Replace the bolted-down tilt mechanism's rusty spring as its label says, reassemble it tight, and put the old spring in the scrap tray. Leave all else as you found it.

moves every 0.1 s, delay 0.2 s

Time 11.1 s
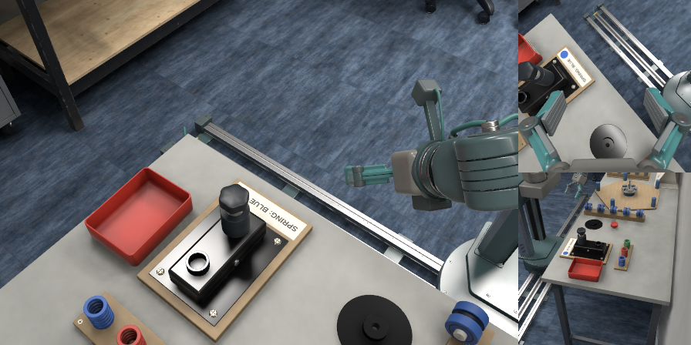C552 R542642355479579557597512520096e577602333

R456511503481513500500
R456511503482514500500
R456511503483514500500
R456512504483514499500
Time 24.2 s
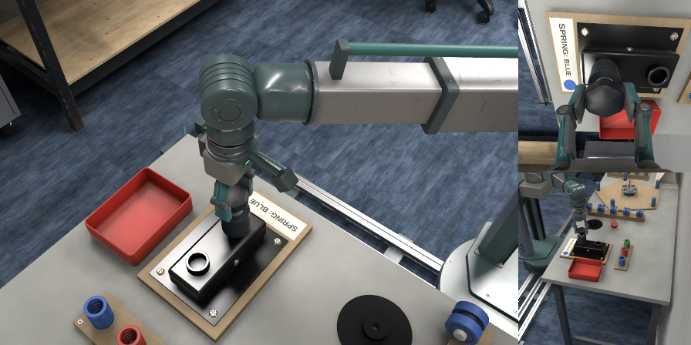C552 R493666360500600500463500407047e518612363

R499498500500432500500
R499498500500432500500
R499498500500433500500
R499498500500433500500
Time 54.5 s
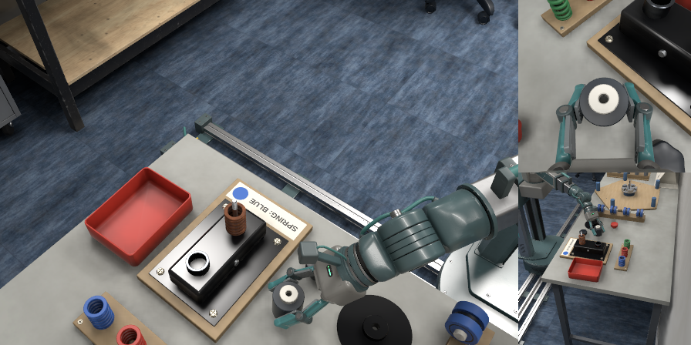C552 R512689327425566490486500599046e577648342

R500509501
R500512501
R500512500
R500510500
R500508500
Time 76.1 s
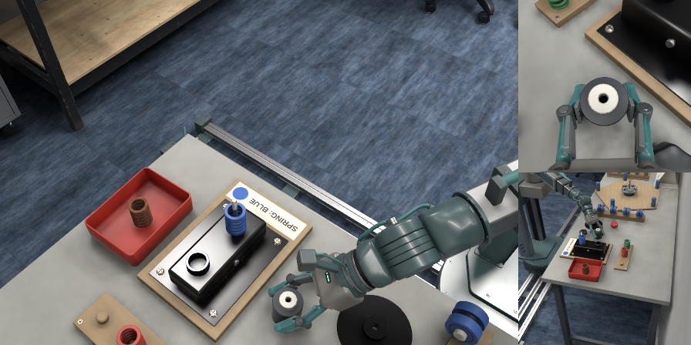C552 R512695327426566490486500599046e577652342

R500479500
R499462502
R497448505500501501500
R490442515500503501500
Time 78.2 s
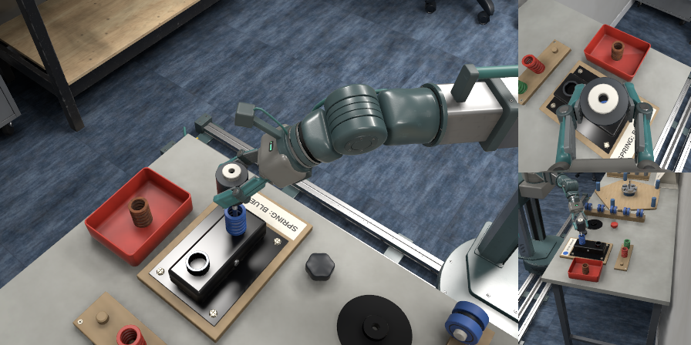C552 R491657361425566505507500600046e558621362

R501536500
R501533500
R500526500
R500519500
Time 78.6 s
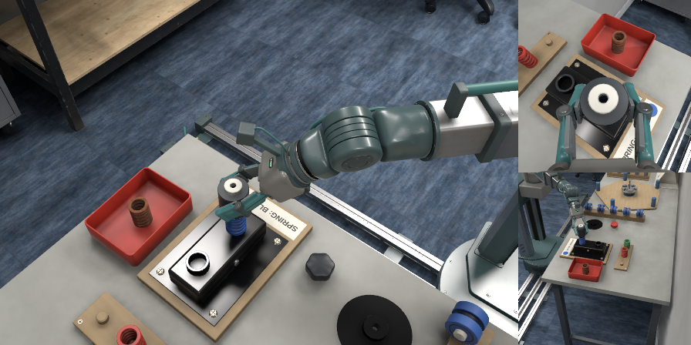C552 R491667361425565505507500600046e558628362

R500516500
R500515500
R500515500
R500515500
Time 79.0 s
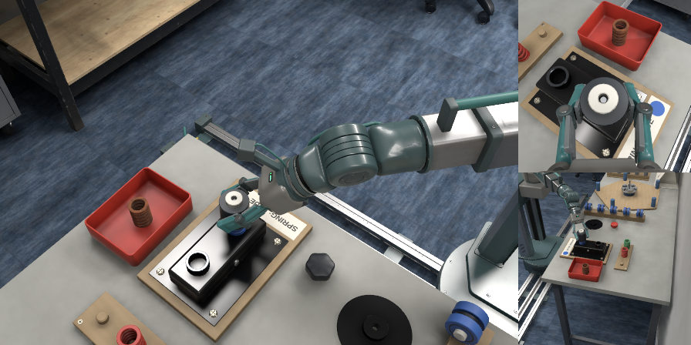C552 R491675361425565505507500600046e558636362

R500513500
R500508500
hold
hold
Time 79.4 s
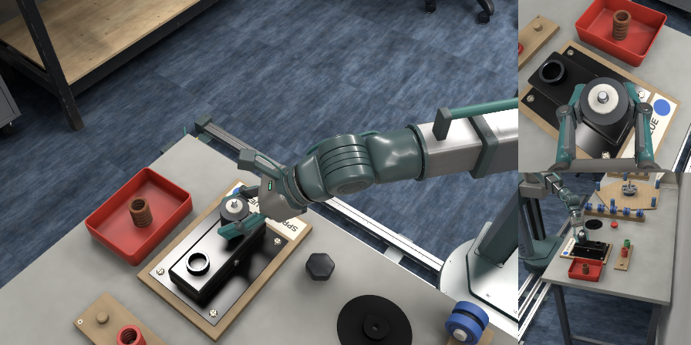C552 R491679361424565505507500600046e558640362

hold
R500502500500500500521
hold
hold
hold
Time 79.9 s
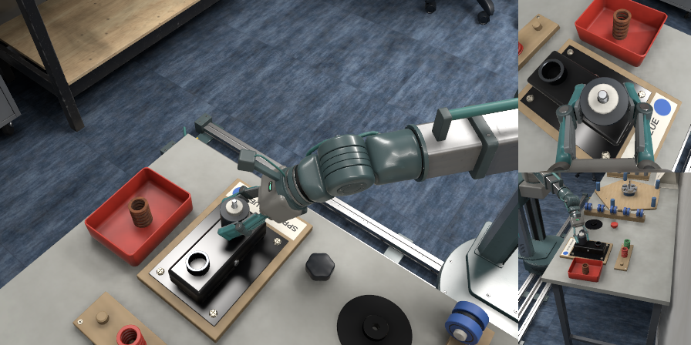C552 R491680361425566505507500600052e558640362

hold
hold
R503496500
R507489500
R517479498
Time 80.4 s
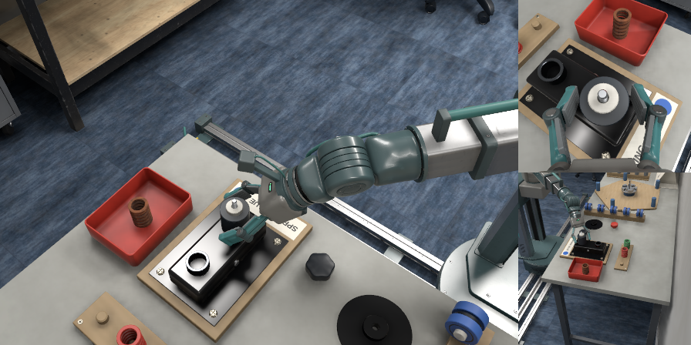C552 R491680361425566505507500600068e558640362

R529469495499499499500
R535471493499499495500
R532484492499498488500
R526499491499499482500
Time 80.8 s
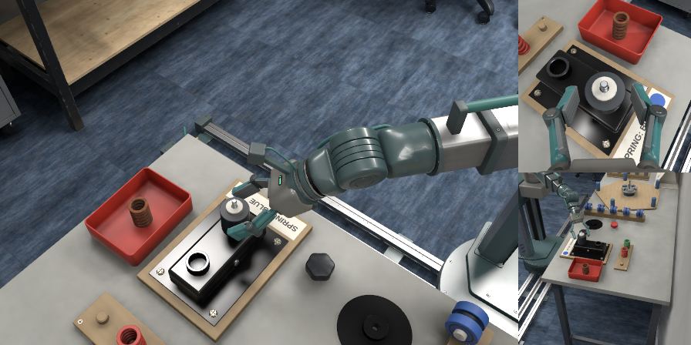C552 R496673360425566505506500600068e563635361

R524509489498499478500
R524513488498499477500
R525516488499498477500
R526517488499498477500
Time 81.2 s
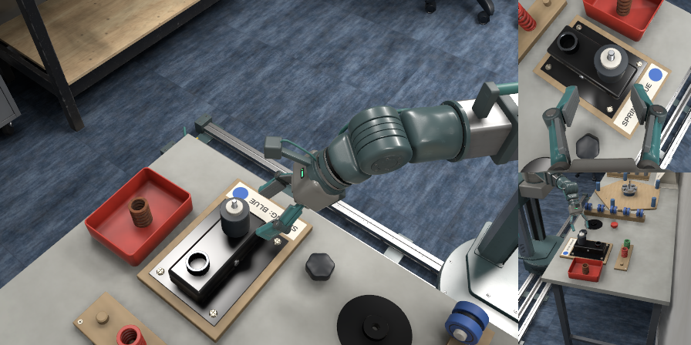C552 R508671356441581502505501600068e565625359

R526518488499498477500
R526517488500499477500
R526517488500499477500
R525516488500499478500
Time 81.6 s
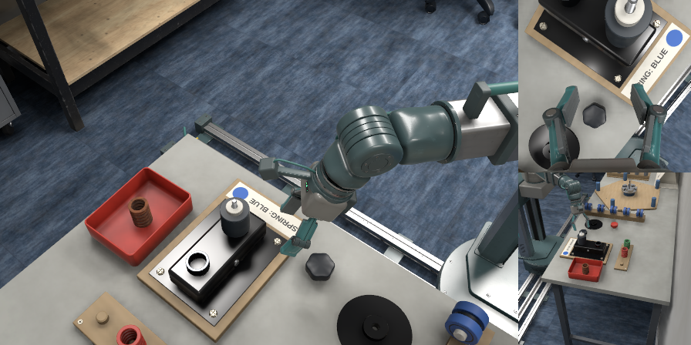C552 R517677352466594500503501600068e560625356

R523515489500498480500
R518512491500498484500
R513508494501499488500
R507504497501500493500
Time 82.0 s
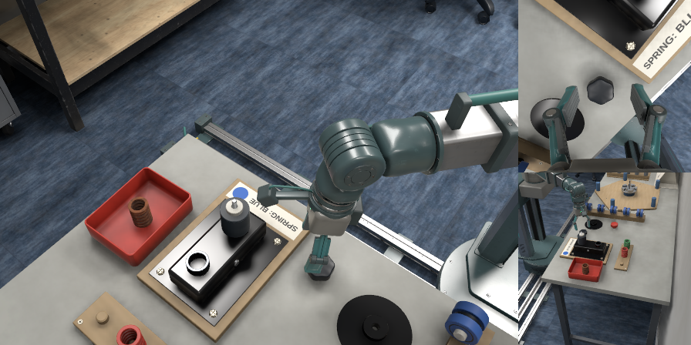C552 R526683347492600499501501600068e555627353

R503502498
hold
hold
hold
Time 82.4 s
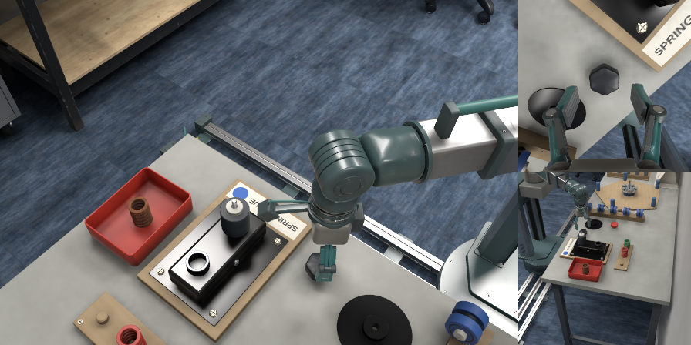C552 R529684346500600500501500600068e553628352

R500507500500500500497
R500514500
R500524500
R500529500
R500526500
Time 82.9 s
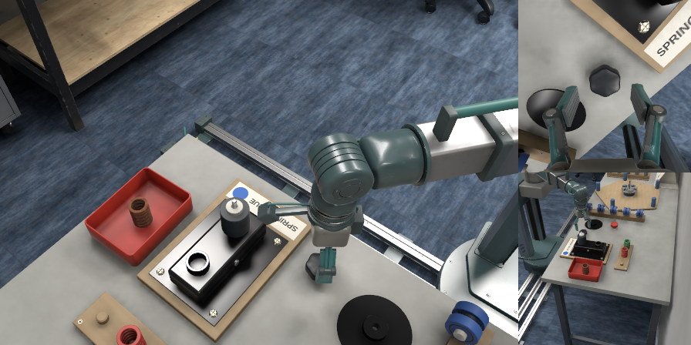C552 R529687346500600500501500600067e553630352

R500518500
R500509500
hold
hold
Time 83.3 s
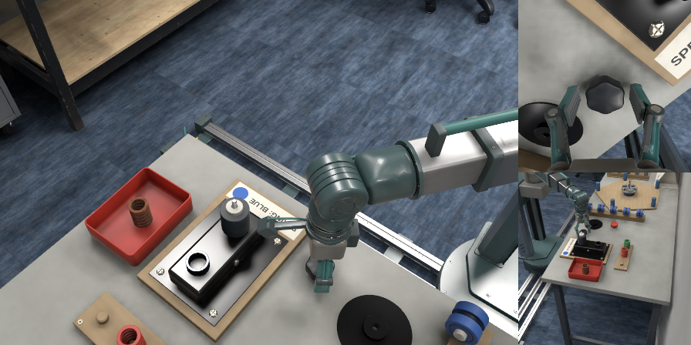C552 R529696346500600500501500600065e553638352

hold
R500500500499500500471
hold
hold
hold
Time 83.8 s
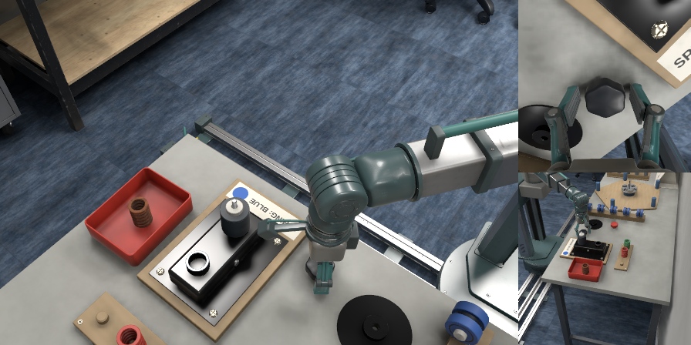C552 R529697346500600500501500600065e553638352

hold
hold
hold
hold
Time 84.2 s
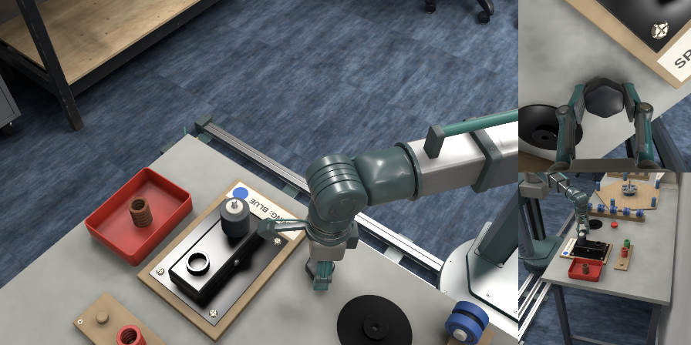C552 R529697346500600499501501600047e553638352

R500499500
R500491500
R500479500
R498462501
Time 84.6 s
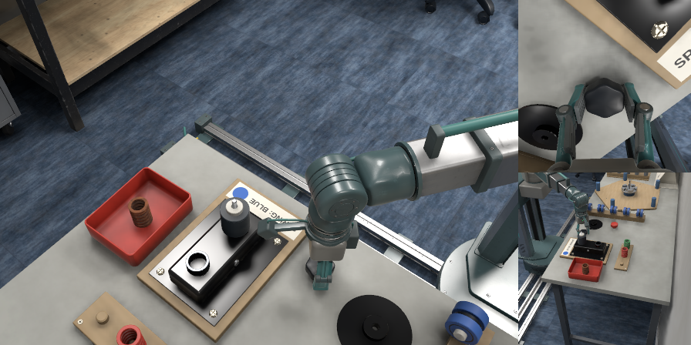C552 R529696346500600499501501600047e553637352

R495448502
R485443506500501500500
R473445511500503500500
R460453516501504499500
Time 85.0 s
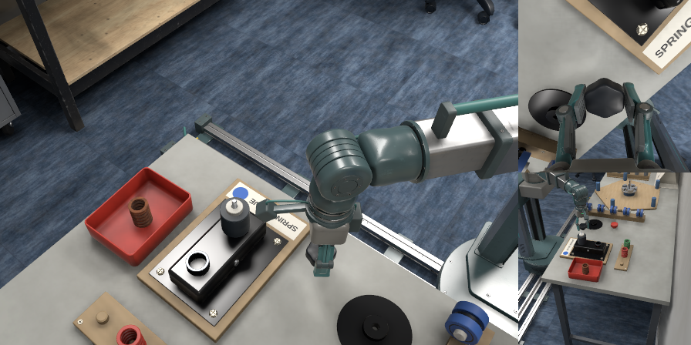C552 R527679347500600499501501600047e551624353

R452459519501504499500
R447464520500504500500
R447466520500503500500
R449473520500503500500
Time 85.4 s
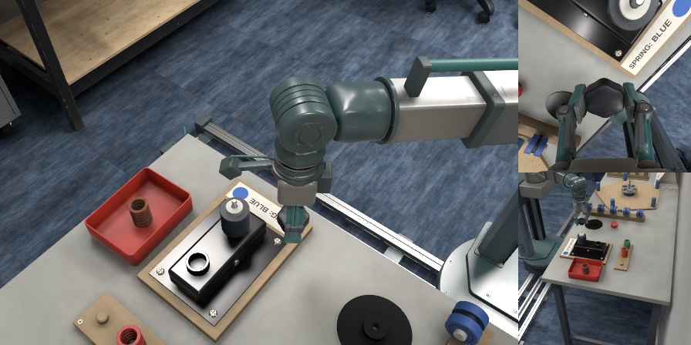C552 R513665352501600500506500600047e540613356

R454482518500503500500
R467496513
R482506507
R493508503
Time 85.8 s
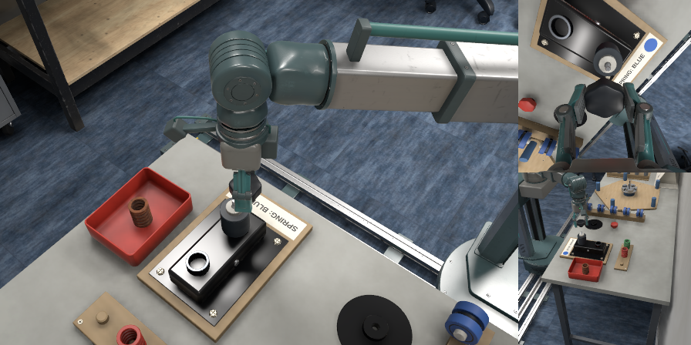C552 R494656360501600499510501599047e519603363

hold
hold
hold
R501505499
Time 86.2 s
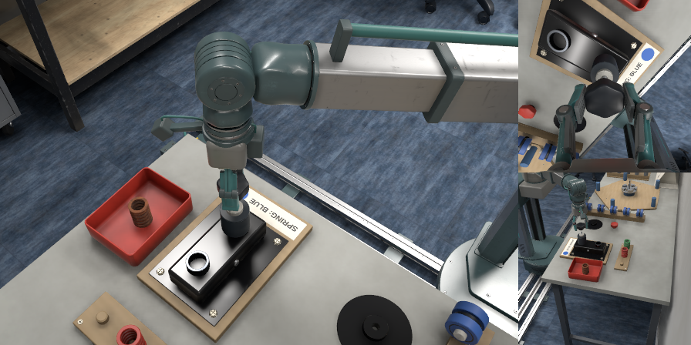C552 R493658361500600499510501599047e517605364

R501511499
R500515499
R500514500
R500513500
R500511500
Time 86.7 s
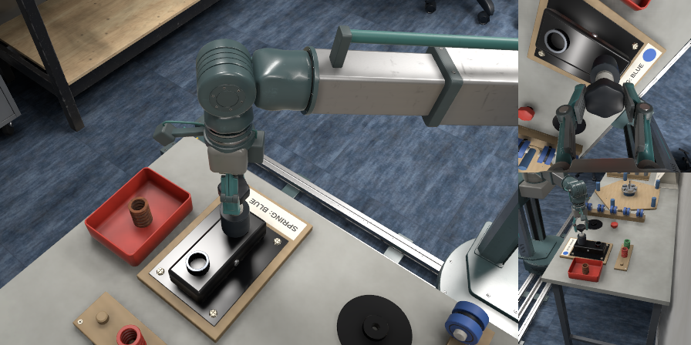C552 R493662360500600499510500599047e517609363

R500507500
hold
hold
R500502500501502500500
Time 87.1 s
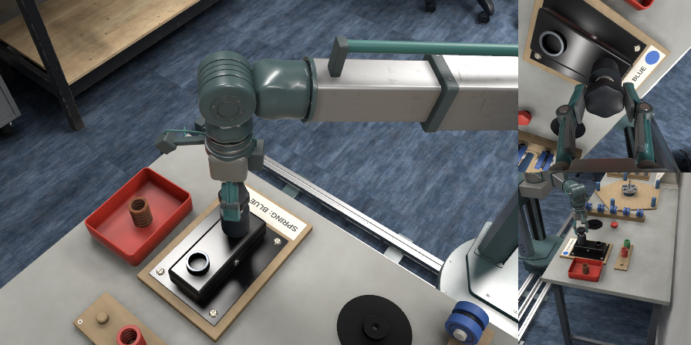C552 R493665361500600499510501599047e517611363

R500502500501507500500
R500502500500526500500
R500502500501546500500
R500502500501561500500
R500502500501566500500
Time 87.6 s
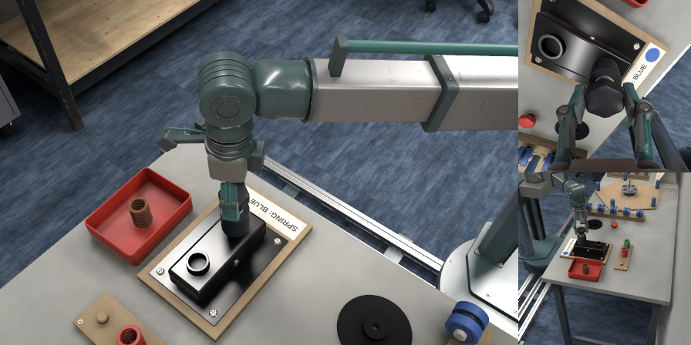C552 R493665361500600499521501598047e517611363

R500502500501568500500
R500502500501568500500
R500502500500568499500
R500502500500568499500
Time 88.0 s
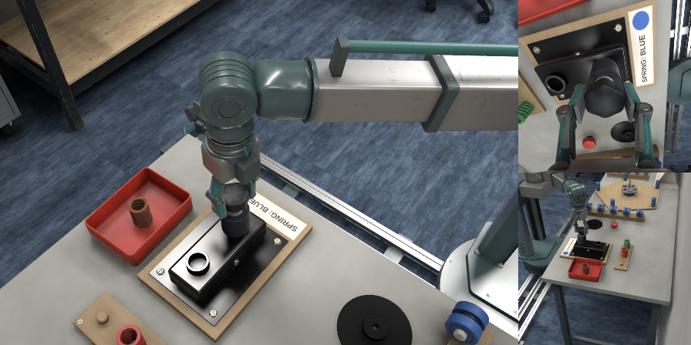C552 R493665361500600499583501555047e518611363

R500502500500568499500
R500502500500567499500
R500502500500567499500
R500502500500568499500
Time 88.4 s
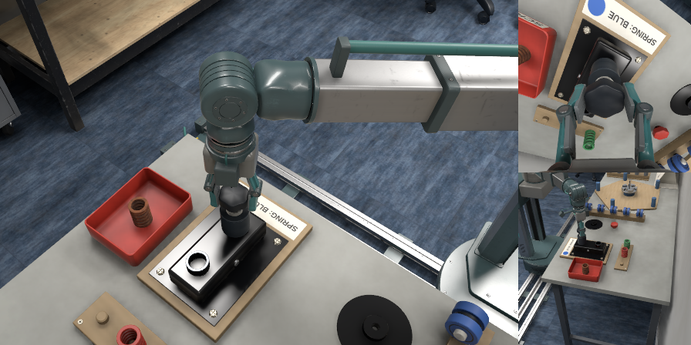C552 R493665361499600500594501465047e518611363

R500502500500568499500
R500502500500568499500
R500502500499568499500
R500502500499568500500
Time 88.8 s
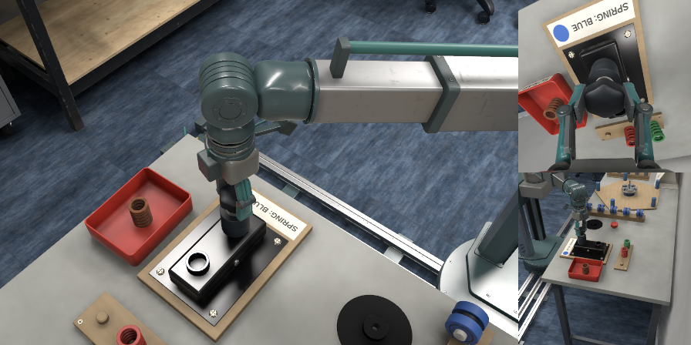C552 R493665361500600500538500407047e518611363

R500502500499568500500
R500502500499568500500
R500502500499568500500
R500502500499568500500
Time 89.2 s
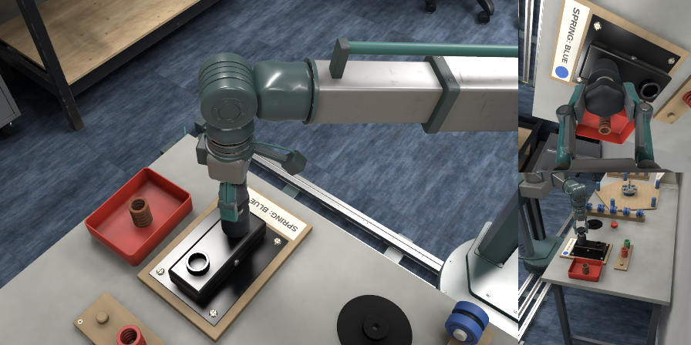C552 R493665360500600501457500410047e518611363

R500502500499568500500
R500502500500568500500
R500502500500568500500
R500502500500568500500
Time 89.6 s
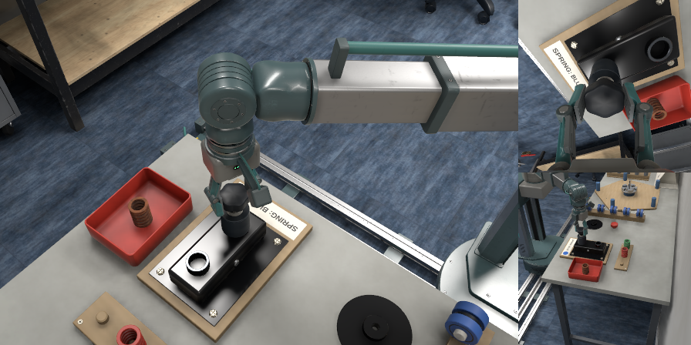C552 R493665360500600500404500472047e517611363

R500502500500568500500
R500502500500567500500
R500502500500567500500
R500502500500564500500
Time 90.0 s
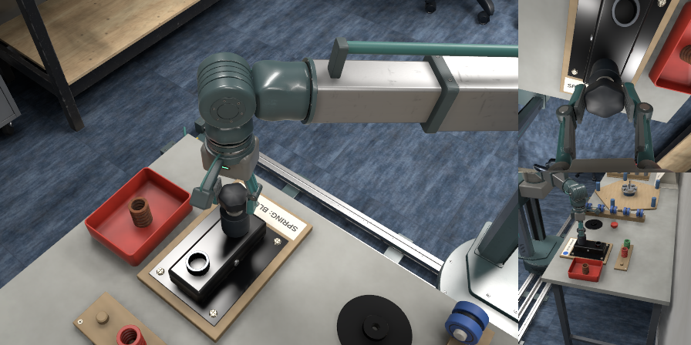C552 R493665360500600500415500552047e517611363

R500501500500545500500
R500501500500523500500
hold
hold
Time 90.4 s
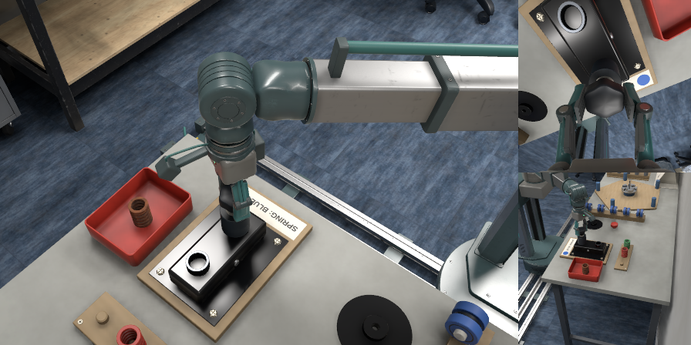C552 R493665361500600500466500594047e517611363

hold
R500502500500498500510
R500501500500494500508
R500501500500480500500
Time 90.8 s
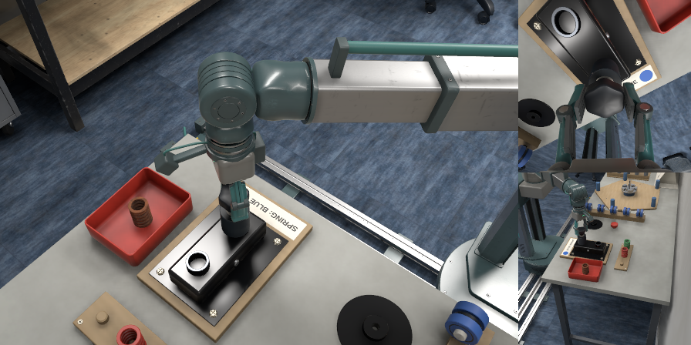C552 R493665361500600500468500595047e517611363

R500501500500464500500
R500499500500449500500
R500499500500440500500
R500499500500435500500
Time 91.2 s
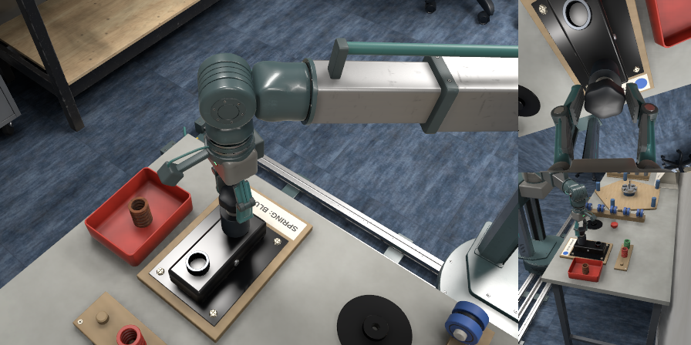C552 R493666361500600500435500576055e517612363

R500500500500433500500
R500500500500433500500
R500500500500433500500
R500500500500433500500
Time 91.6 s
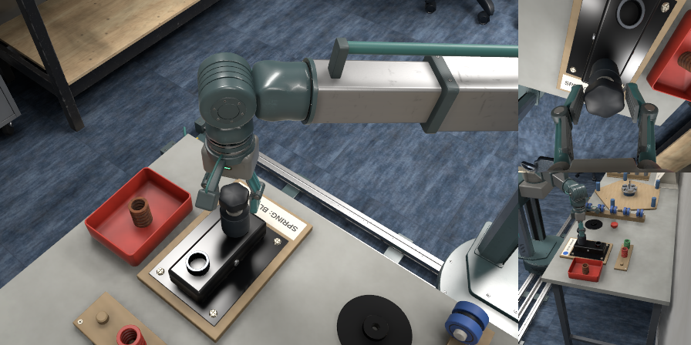C552 R493665361500600500401500516055e517611363

R500500500500433500500
R500500500500433500500
R500500500500433500500
R500500500500433500500
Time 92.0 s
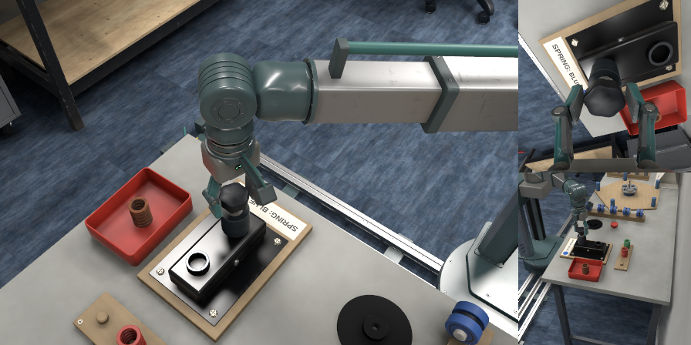C552 R493665361500600500429500430055e518611363

R500500500500433500500
R500500500500433500500
R500500500500433500500
R500500500500433500500
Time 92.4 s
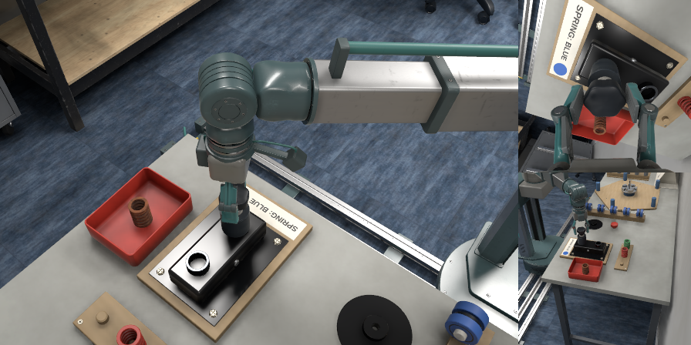C552 R493665361500600500494500400055e518611363

R500500500500433500500
R500500500500433500500
R500500500500433500500
R500500500500433500500
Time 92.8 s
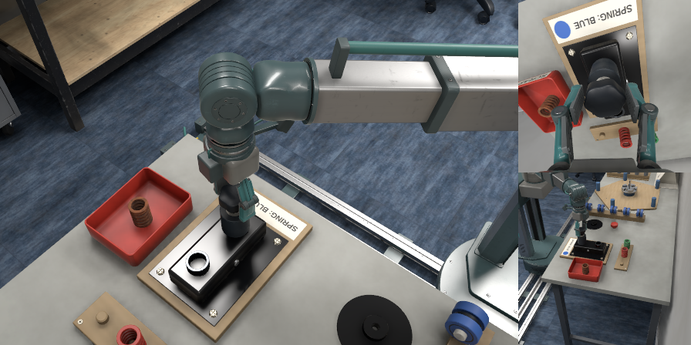C552 R493665361500600500577500436055e518611363

R500500500500433500500
R500500500500433500500
R500500500500434500500
R500500500500439500500
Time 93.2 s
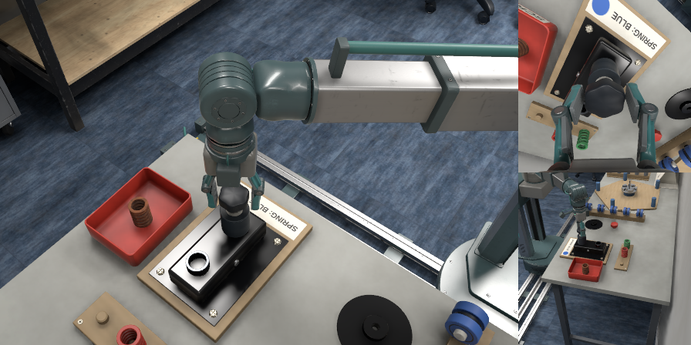C552 R493665361500600500600500504055e518611363

R500500500500447500500
R500500500500465500500
R500500500500484500480
R500500500500497500500
